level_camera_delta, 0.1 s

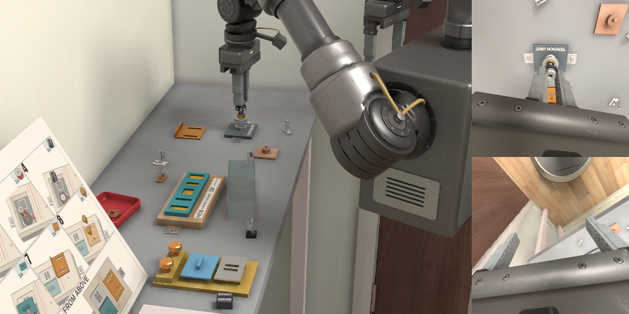R 302 511 1556, 0 100 0, -61 0 -79, 110. L 7 620 1603, 0 100 0, -40 0 -91, 17. Base. Camera 1562, 0 43 90, 100 1 0

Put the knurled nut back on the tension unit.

R499500500 L500502500500536500483 B500500500
